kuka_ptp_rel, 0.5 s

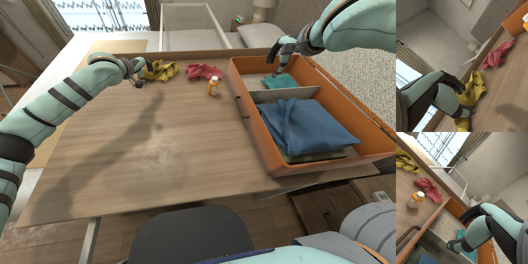R joints 130 96 -108 122 88 -70 86, 531 -310 201, 18 -3 -98, 98 -11 18, 48, tips 12 9 104, 18 69 105, 3 70 105. L joints 71 46 -47 84 56 -50 45, 706 111 86, 40 -18 -90, -81 38 -44, 37, tips 13 -14 105, 18 -64 105, 4 -64 105. Torso joints 192. Base. Head -9 46. Camera 170 -13 429, 54 -10 -84, -15 -99 3

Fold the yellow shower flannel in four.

R: PTP_REL {A1 2.71, A2 1.14, A3 -0.04, A4 11.80, A5 -0.37, A6 6.53, A7 -4.89}
R: GRIP(48.0)
L: PTP_REL {A1 -1.48, A2 -12.51, A3 2.18, A4 -12.32, A5 -21.67, A6 5.75, A7 7.56}
